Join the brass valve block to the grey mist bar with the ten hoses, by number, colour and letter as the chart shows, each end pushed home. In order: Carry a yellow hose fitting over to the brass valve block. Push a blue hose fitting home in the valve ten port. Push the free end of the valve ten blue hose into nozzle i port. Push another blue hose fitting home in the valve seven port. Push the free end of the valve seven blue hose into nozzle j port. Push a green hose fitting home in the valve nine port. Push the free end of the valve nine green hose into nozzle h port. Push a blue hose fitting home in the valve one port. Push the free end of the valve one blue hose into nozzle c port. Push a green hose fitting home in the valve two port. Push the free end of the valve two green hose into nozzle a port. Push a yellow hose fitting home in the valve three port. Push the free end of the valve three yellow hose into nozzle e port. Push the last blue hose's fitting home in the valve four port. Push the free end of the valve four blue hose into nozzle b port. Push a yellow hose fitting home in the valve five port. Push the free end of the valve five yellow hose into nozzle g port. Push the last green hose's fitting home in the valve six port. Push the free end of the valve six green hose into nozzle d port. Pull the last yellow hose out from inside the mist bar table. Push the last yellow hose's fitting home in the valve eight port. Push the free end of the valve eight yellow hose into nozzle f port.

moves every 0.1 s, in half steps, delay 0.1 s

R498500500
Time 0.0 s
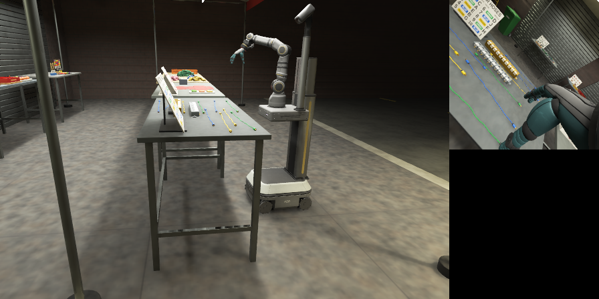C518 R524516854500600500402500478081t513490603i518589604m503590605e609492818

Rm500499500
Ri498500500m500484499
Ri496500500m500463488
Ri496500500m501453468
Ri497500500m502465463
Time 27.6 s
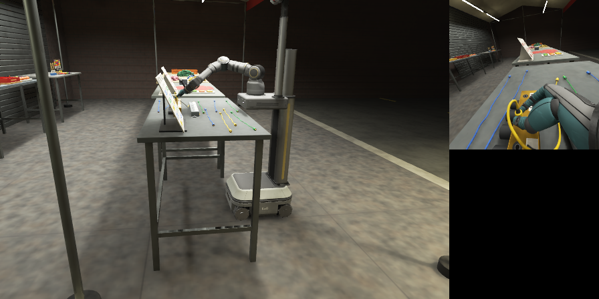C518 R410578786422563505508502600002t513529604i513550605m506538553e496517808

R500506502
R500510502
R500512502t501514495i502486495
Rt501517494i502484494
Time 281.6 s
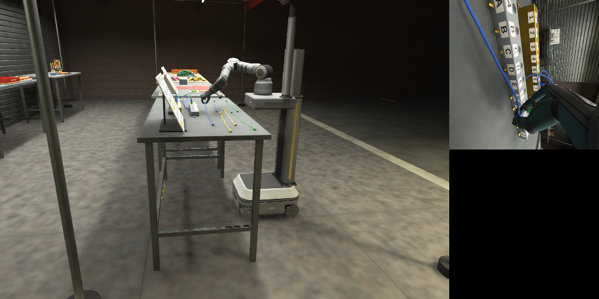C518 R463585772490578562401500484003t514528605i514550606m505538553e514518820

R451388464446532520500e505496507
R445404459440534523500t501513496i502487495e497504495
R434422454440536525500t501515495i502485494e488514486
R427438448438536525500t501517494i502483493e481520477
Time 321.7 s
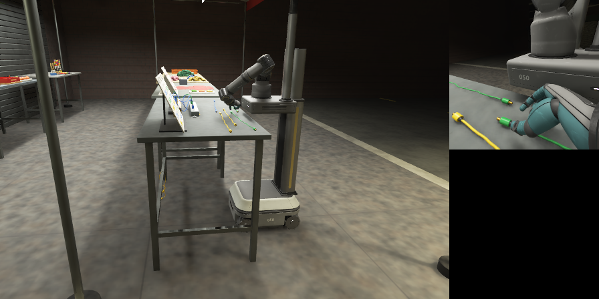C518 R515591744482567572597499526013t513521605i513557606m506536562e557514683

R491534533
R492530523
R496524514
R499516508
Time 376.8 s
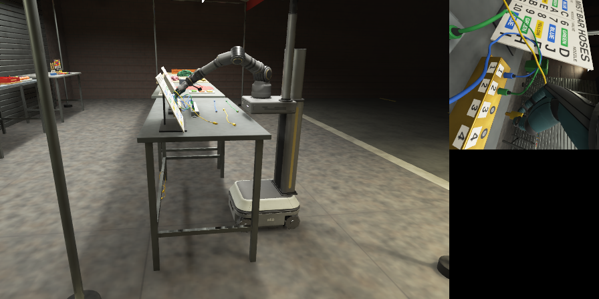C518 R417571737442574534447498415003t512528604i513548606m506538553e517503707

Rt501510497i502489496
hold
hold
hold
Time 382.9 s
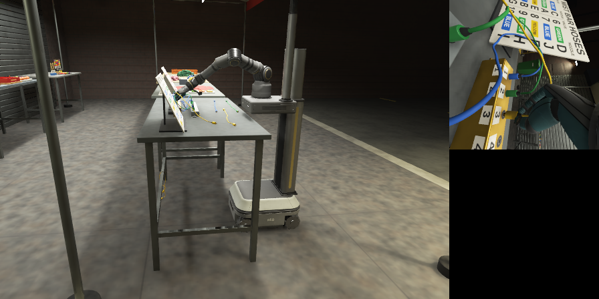C518 R417576737442578522447484417000t511531604i513548605m505537558e513505711

R500508502
hold
hold
R497510504t503505499i501494498
hold
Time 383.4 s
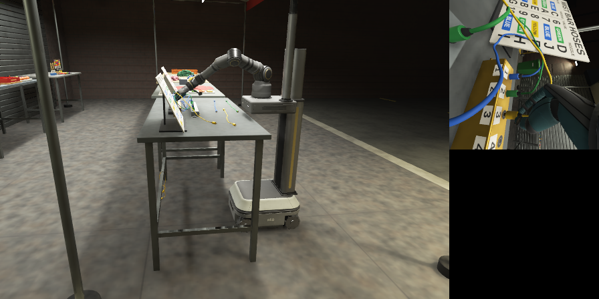C518 R417576737442578522447484417000t511531604i513548605m505537558e513505711

R497514504
R499518504t503505499
R499520506t503504499
R499524506
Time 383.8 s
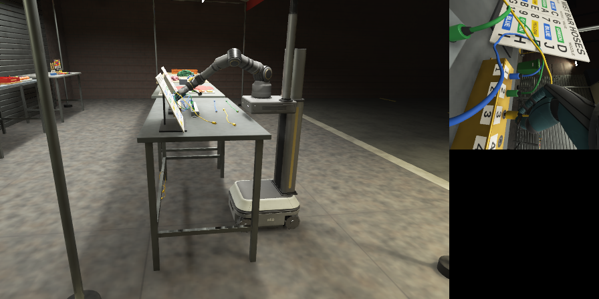C518 R417577737442578522447484417000t510532603i513548605m505537558e512506711

R499524506
R499526506
hold
hold
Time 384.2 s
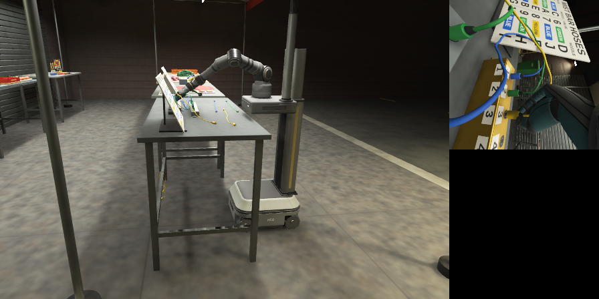C518 R417577738441578522447483417000t509533603i513549605m505537558e512506711

R497510504501502496500
R497504504
R498502502
R498502502500500498500
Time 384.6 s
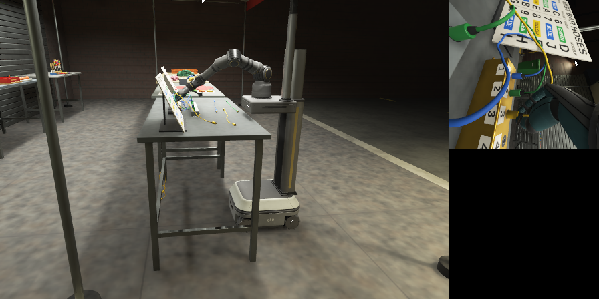C518 R417578738442578522447484417000t510533603i513549605m505537558e512506711

hold
R497504504
hold
Rt503505499i501493498
Ri501492498
R500502502t503502499i501496498m500500501
R500498502t502495501i500504500m500499503
Rt502490501i499509500m500500505
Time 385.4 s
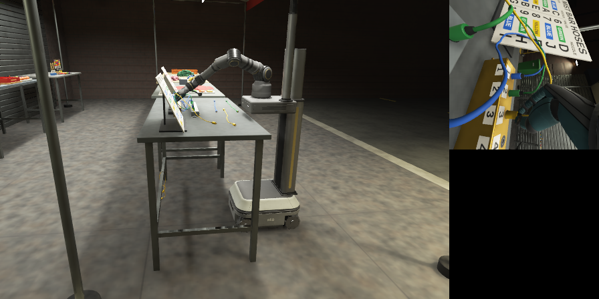C518 R417578738442579522447484417000t511532604i513548605m505537557e512506711

R500496502t502490501i499510501
R502494500t501492500
R504492499t501497500i500503500
R510486498t500499500
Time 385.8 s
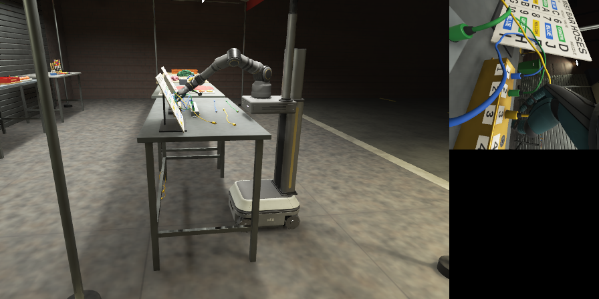C518 R417577738443579522447485417013t513522605i513557606m505537562e512505711

R517472492
R529436480497500495500e541452486
R546402464492500487500e563424487
R571384448484500473500m499500500e582404494
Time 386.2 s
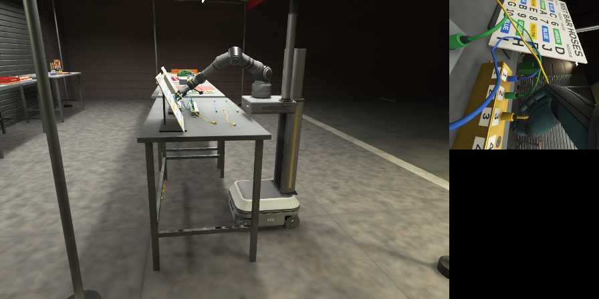C518 R419574737443579522447485417014t513521605i513558605m505537562e515502710

R596390438476500460500e592398506
R619416435469500449500e593406514
R633444435466500442500e586420519
R641470434463498438500e578436522
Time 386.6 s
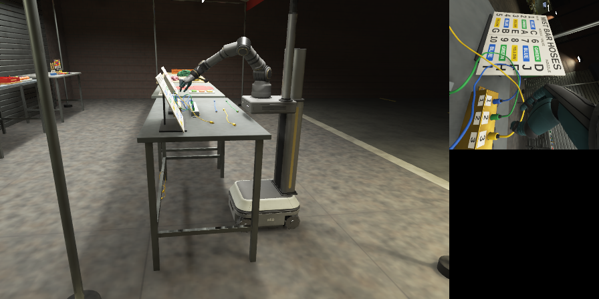C518 R432558727456589513445485418014t513521605i513558605m505537562e528488710

R644486431463498436500e568450520
R635494419461498436500e556462517
R624498403461498436500e545474511
R598500383461498436500e522490499
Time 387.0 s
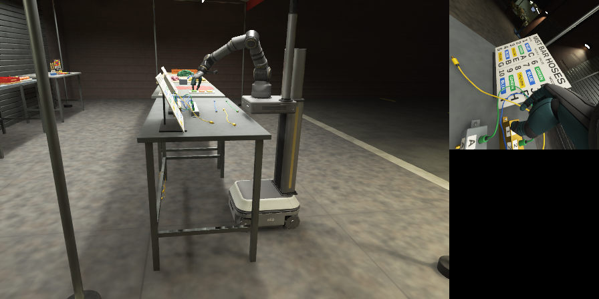C518 R452554718482598498441487420014t513521605i513558605m505537562e539479713

R573504365461498434500e500508488
R546518353461498434500e470532473
R526540352461498436500e445554463
R518576365461498436500e421576458
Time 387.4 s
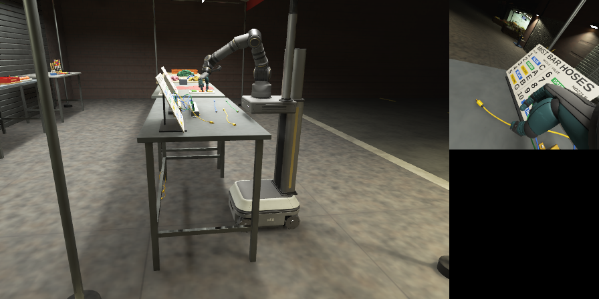C518 R469554697519595476438493422014t513521605i513558605m505537562e541478712

R519612386463498438500e409594458
R524640410466500444500e406608464
R526652431470500455500e413612471
R523636453478502470500e435598478
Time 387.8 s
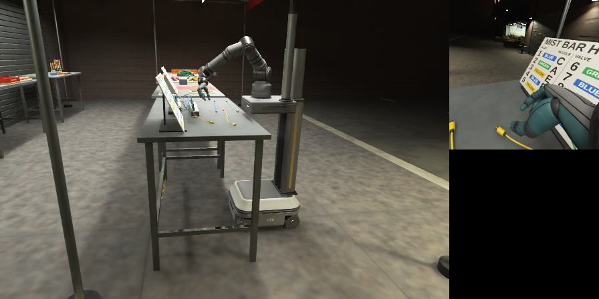C518 R473568677549578461438499422014t513521605i513558605m505537562e529491705

R521610469487502482500
R515576484
R509550491
R505528497
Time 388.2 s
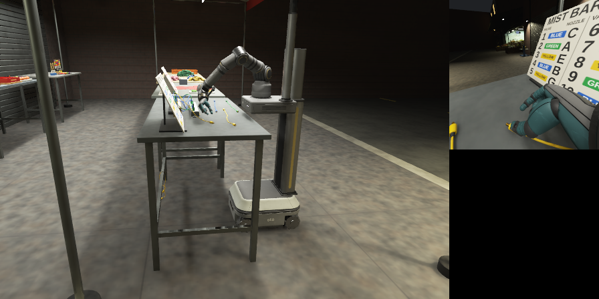C518 R477586670559567454438501422014t513521605i513558605m505537562e521504702

hold
hold
hold
hold
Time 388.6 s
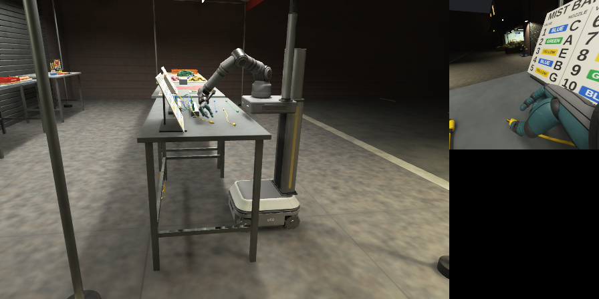C518 R478589670559566453437501422014t513521605i513558605m505537562e520506702

R495496507500504502500
R488494514500508502500
R478494523500512502500
R473498530500516502500
R474504528500516502500
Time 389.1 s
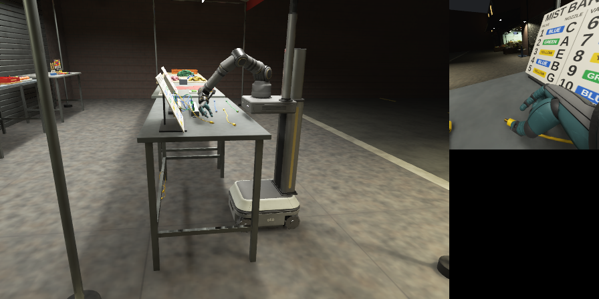C518 R476589671557567452435500424014t513521605i513558605m505537562e520505703

R478506525500514502500
hold
R493504509
hold
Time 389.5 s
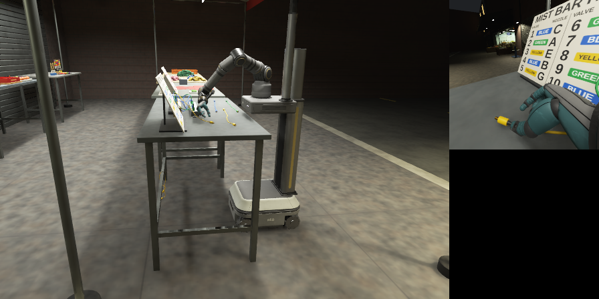C518 R473590675552567448430499429014t513521605i513558605m505537562e518505704

hold
hold
hold
R509504493
R519510483502502500500
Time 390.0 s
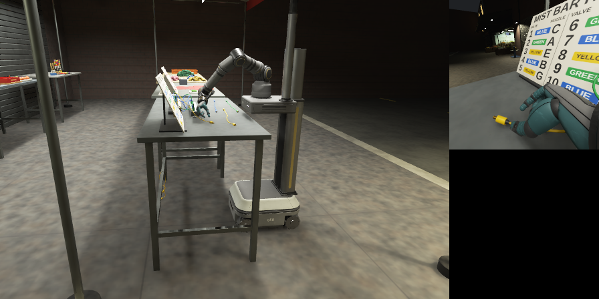C518 R472590675552567447429499430014t513521605i513558605m505537562e518506704

R528518472
R533522467
R531526470
R524528477e511514483
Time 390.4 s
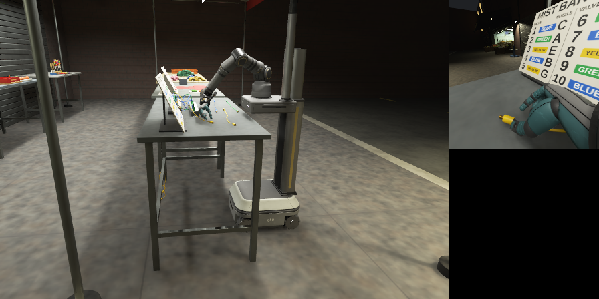C518 R476593671551568447428500430014t513521605i513558605m505537562e520505702

R516526486
R509522491
R505514497
hold
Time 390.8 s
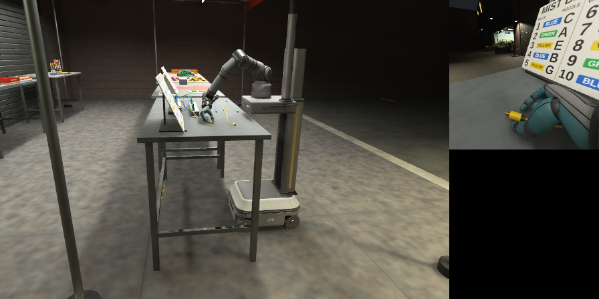C518 R479596668551568447428500430014t513521605i513558605m505537562e521507700

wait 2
Rt500503500i500498500m501500500
R498502500t500505500i500496500
Ri500496500
Rt499505500i500495500
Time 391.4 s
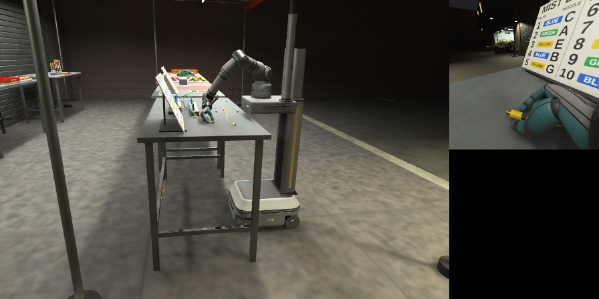C518 R479597668551568447429500430010t514523605i513556605m505537562e521508700

Rt499505500i500495500
Rt499505500i500495500
Rt499505500i500495500
Rt499502499i500498499
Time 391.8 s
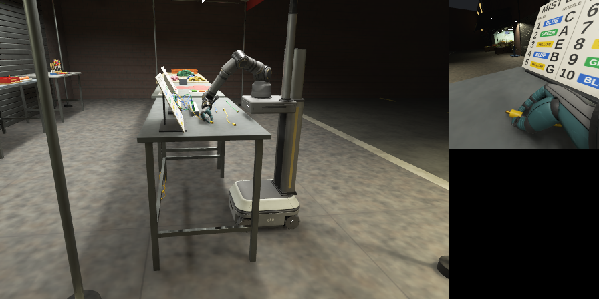C518 R479597668551568447428500430005t514527605i513552606m506537562e521508700

Rt499507497i501492497m500500499
Rt500513495i502487495m500500497
Rt501517494i503484494
Rm500500497
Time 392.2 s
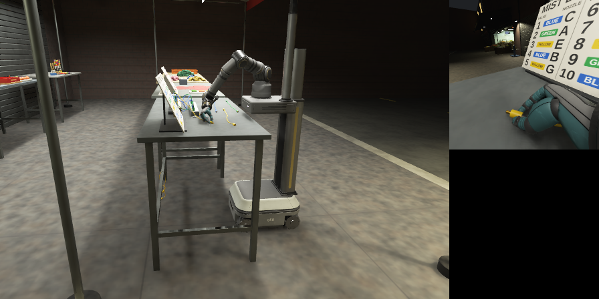C518 R479597668551568447428500430002t514529604i513550605m506537561e521508700

Rm500500497
hold
Rm500500497
R500498500
R500492500
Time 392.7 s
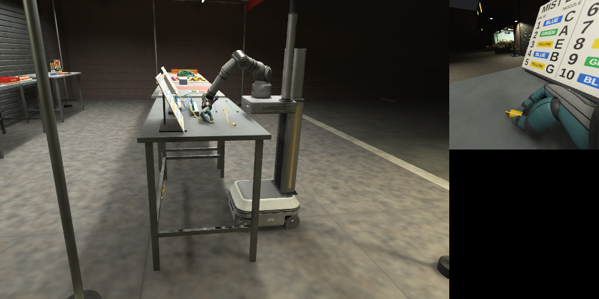C518 R479597668551568447428500430002t514529604i515550605m506537557e521508700

R500482500m500500498
R500470502t501511496i500489496m500500498
R500460502t501506498i499493498m500500498
R500458502m500501499
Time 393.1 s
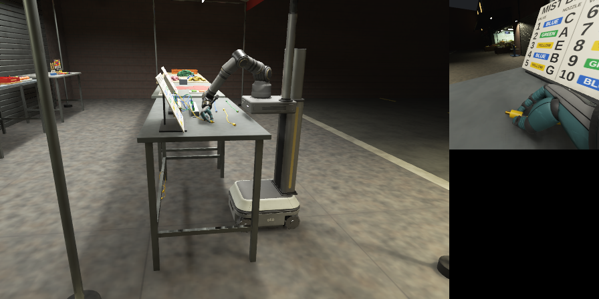C518 R479596668551568447428500430002t513529604i515550605m506537555e522507700

R500468502t501507498i501493498
hold
hold
hold
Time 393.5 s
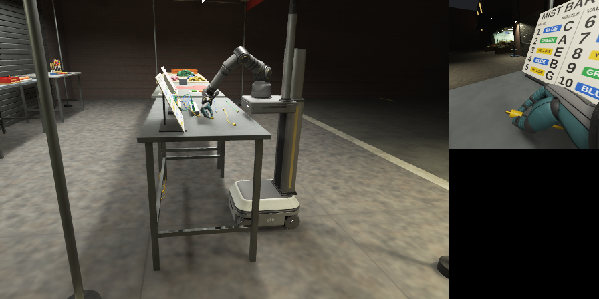C518 R479591668551568447428500430003t514528604i513550605m506538553e523503701

hold
R500496502
R499488508t501509497i501492497
R497476520i501491497
R498454554503498505500m500500499e510468514
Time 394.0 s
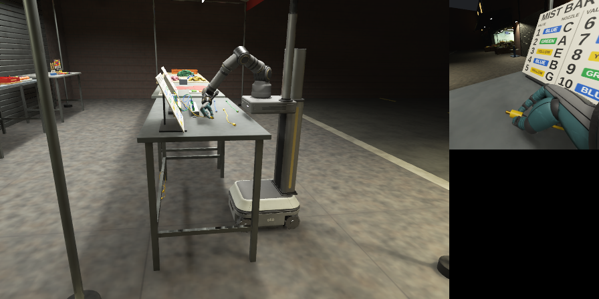C518 R479590668551568447428500430003t514528604i513550605m506538553e523502701

R499434591506496513500e515450522
R506424624512490526500e524438530
R511428643518484539500t501511497i502489496e529432533
R516436650523480550500t501513496i502487495e535434534
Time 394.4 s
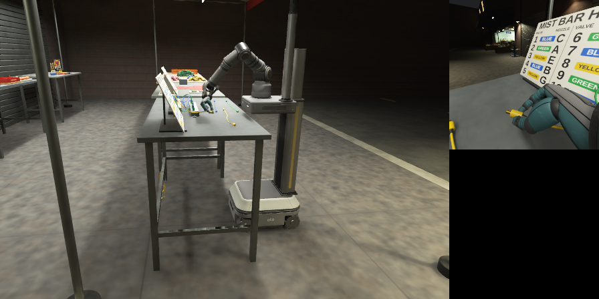C518 R478582679548572450430498429003t514529604i513550605m506538553e525496704

R516444648526478556500t501515495i502485494e535440534
R509450645528476559500t502517494i503484494e533446533
R499452641529476561500t502518493i504482493e527456532
R481454639531476561500t502519493i504481492e516466531
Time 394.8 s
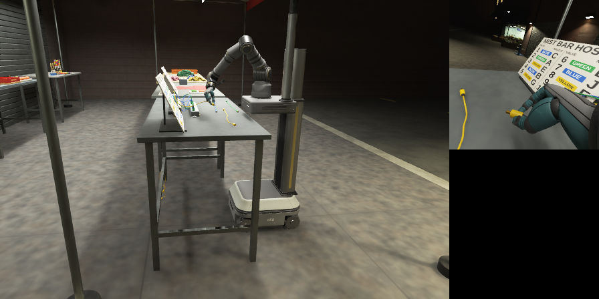C518 R480574699533586462437490423002t514529604i513550605m506538552e530486709

R468454635531476561500e506476529
R450456630531476561500t505518493i497481491e492486529
R437458624531476561500i504482492e481494530
R424458616531476561500e472502528
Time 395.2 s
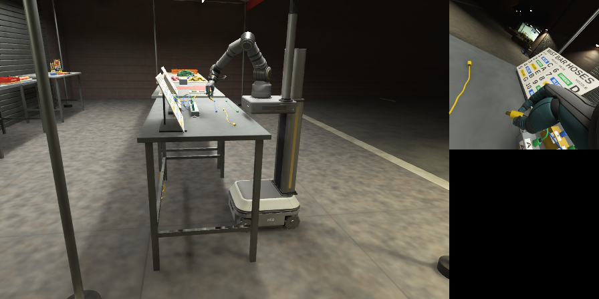C518 R475567722502598480454483413002t513529604i513549605m506538552e532482714

R415462611531476561500t502514495i502488495
R407466605531476561500t501512496i502490496
R403476605529478561500t500514495i502488495
R403494607529478563500t501516494i503485494
